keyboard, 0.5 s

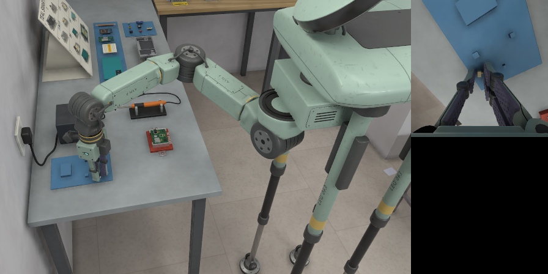R -271 896 803, 0 100 -1, 25 1 97, 16. Base. Camera 921, 4 67 74, 100 -6 0

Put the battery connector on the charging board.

> x16
